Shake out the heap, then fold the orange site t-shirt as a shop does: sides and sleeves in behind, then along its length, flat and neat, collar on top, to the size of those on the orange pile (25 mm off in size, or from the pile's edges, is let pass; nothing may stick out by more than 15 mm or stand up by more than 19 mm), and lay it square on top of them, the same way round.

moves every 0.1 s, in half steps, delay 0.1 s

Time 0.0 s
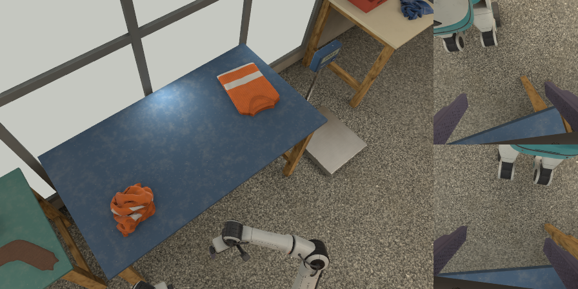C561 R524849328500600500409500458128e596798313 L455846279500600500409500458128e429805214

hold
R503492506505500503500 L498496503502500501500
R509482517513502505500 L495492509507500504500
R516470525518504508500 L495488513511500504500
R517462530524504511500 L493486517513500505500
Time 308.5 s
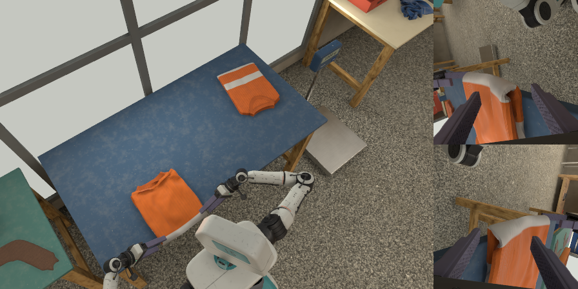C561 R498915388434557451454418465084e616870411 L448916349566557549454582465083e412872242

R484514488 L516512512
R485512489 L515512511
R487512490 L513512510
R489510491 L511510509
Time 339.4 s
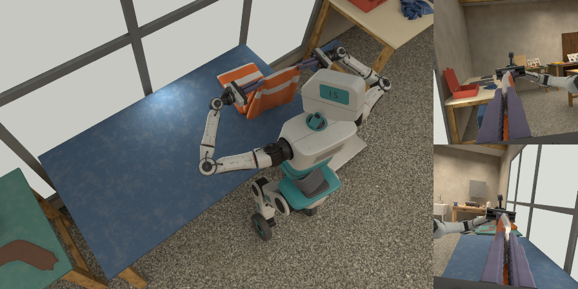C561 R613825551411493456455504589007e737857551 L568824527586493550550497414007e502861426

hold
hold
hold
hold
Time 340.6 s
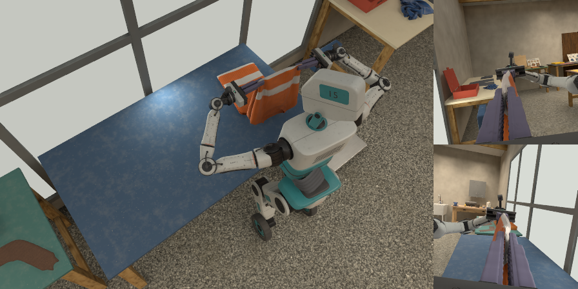C561 R613825551411493456455504589007e736857551 L568824527586493550550497414007e502861426

hold
hold
hold
hold
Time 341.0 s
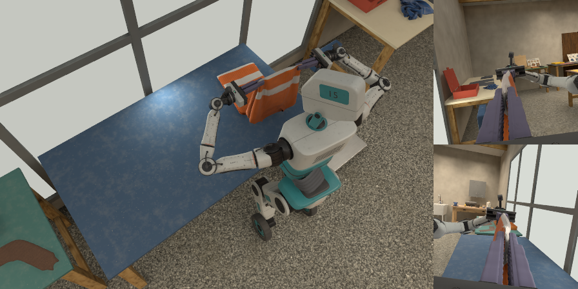C561 R613825551411493456455504589007e736857551 L568824527586493550550497414007e502861426

hold
hold
hold
hold
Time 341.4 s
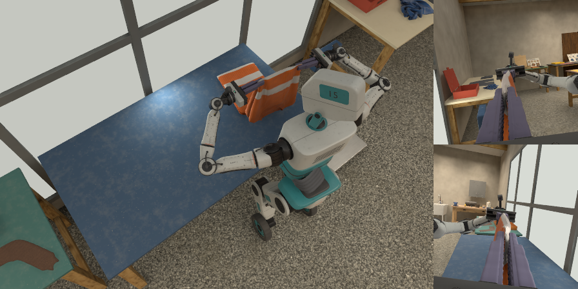C561 R613825551411493456455504589007e736857551 L568824527586493550550497414007e502861426

hold
hold
hold
hold
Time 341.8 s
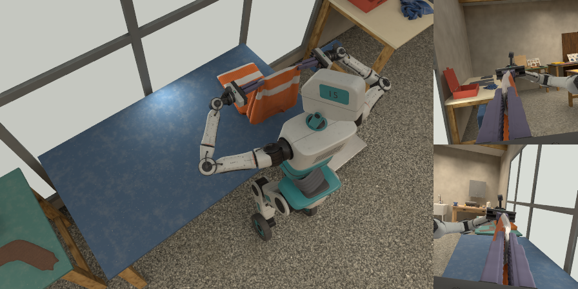C561 R613825551411493456455504589007e736857551 L568824527586493550550497414007e502861426

hold
hold
hold
hold
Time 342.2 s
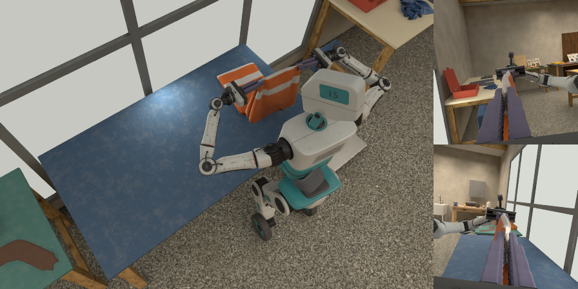C561 R613825551411493456455504589007e736857551 L568824527586493550550497414007e502861426

hold
hold
hold
hold
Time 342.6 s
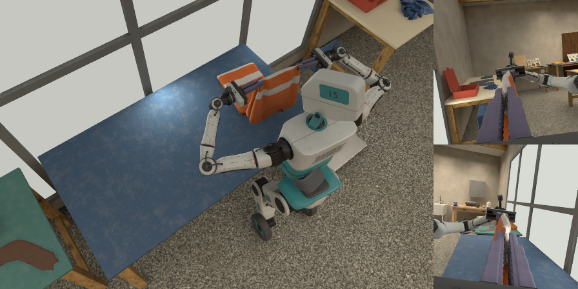C561 R613825551411493456455504589007e736857551 L568824527586493550550497414007e502861426

hold
R500506500 L500506500
R499512502498500499500 L499512502498500499500
R499516502 L498516503
